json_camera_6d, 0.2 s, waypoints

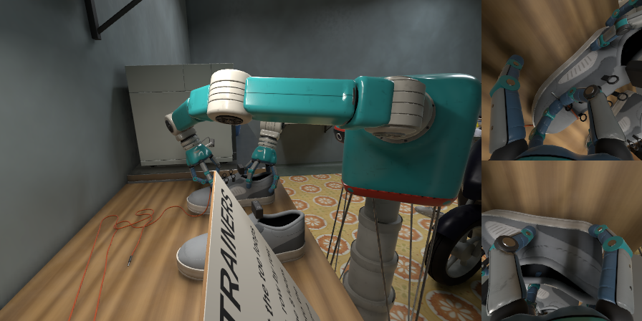R 55 82 759, -23 97 -1, 81 18 -56, 91, tips 0 -57 123, 59 0 124, 0 48 123, -54 0 123. L -94 67 762, 44 87 20, 87 -47 12, 0, tips 0 6 111, 75 0 122, 0 -7 111, -81 0 120. Base. Camera 364, -3 -95 -30
{"right": {"position": [0.055, 0.082, 0.759], "rotation": [0.538, 0.137, 0.832, 0.811, 0.184, -0.555], "gripper": 0.091, "thumb": [0.000, -0.057, 0.123], "index": [0.059, 0.000, 0.124], "middle": [0.000, 0.048, 0.123], "ring": [-0.054, 0.000, 0.123]}, "left": {"position": [-0.094, 0.067, 0.762], "rotation": [-0.200, -0.119, 0.972, 0.874, -0.470, 0.123], "gripper": 0.000, "thumb": [0.000, 0.006, 0.111], "index": [0.075, 0.000, 0.122], "middle": [0.000, -0.007, 0.111], "ring": [-0.081, 0.000, 0.120]}, "base": [0.000, 0.000, 0.000]}

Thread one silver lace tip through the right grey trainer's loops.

{"right": {"position": [0.055, 0.083, 0.759], "rotation": [0.540, 0.140, 0.830, 0.811, 0.176, -0.557], "gripper": 0.077, "thumb": [0.000, -0.019, 0.118], "index": [0.012, -0.008, 0.115], "middle": [0.000, 0.007, 0.111], "ring": [-0.005, -0.007, 0.110]}, "left": {"position": [-0.097, 0.054, 0.769], "rotation": [-0.202, -0.145, 0.969, 0.898, -0.423, 0.124], "gripper": 0.000, "thumb": [0.000, -0.002, 0.105], "index": [0.075, 0.000, 0.121], "middle": [0.000, 0.006, 0.101], "ring": [-0.082, 0.000, 0.119]}, "base": [0.000, 0.000, 0.000]}
